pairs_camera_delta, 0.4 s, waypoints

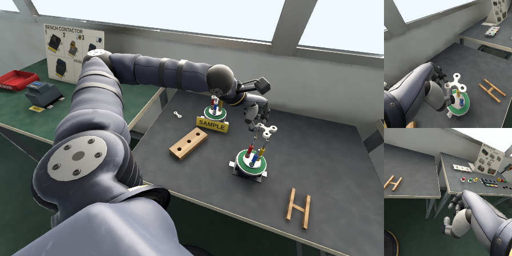R 495 383 142, -17 52 84, 76 -48 45, 11, tips 17 28 106, 18 66 108, 6 43 74, -10 40 66, -21 39 59. L 216 -1 516, 33 85 41, -74 50 -44, 6, tips 18 -31 107, 18 -60 108, 6 -45 62, -10 -43 56, -22 -41 51. Base. Head 50 47. Camera 607, 0 -68 -73

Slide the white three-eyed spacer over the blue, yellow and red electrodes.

R: position x=+0 y=+0 z=+0 grip=-1 thumb thumb_x=+0 thumb_y=+0 thumb_z=+0 index index_x=+0 index_y=+0 index_z=+0 middle middle_x=+0 middle_y=+0 middle_z=+0 ring ring_x=+0 ring_y=+0 ring_z=-1 little little_x=+0 little_y=+0 little_z=+0 | L: position x=+1 y=+31 z=+34 grip=-6 thumb thumb_x=+0 thumb_y=-3 thumb_z=-2 index index_x=+2 index_y=+8 index_z=-4 middle middle_x=+0 middle_y=+0 middle_z=+0 ring ring_x=+0 ring_y=+1 ring_z=+0 little little_x=+0 little_y=+0 little_z=+0 | base forward=+0 left=+0 turn_left=+0.0
